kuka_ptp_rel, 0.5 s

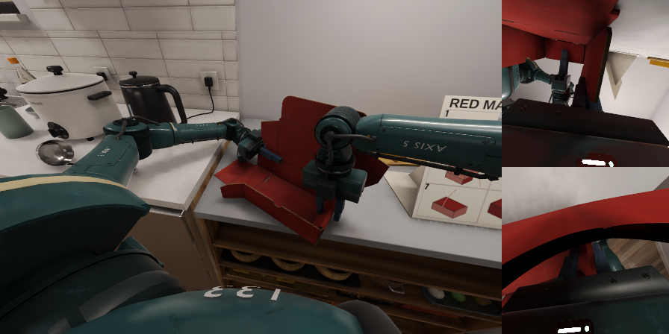R joints 104 4 -101 90 -75 93 -89, 399 13 927, -3 -22 -98, -13 -97 22, 28. L joints 77 55 -92 73 -8 77 -107, 494 190 954, -12 -98 -13, 99 -13 6, 3. Torso joints 326. Base. Head 32 40. Camera 100 45 1264, 65 41 -64, 53 -85 0

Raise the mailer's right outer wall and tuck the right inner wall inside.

R: PTP_REL {A1 -1.15, A2 7.52, A3 3.04, A4 7.26, A5 -2.46, A6 -7.76, A7 0.73}
R: GRIP(11.4)
L: GRIP(0.0)
